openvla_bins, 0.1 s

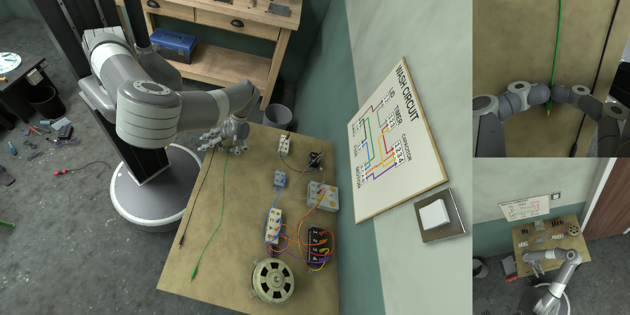R -33 -26 913, -22 65 73, -97 -19 -13, 0, tips 0 -14 158, 30 121 160, 0 9 160, -30 124 157. Base. Camera 760, 11 -53 -84

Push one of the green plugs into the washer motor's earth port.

128 127 127 128 128 128 1 128 130 127 128 125 130 128 126 126 128 126 129 128 128 128
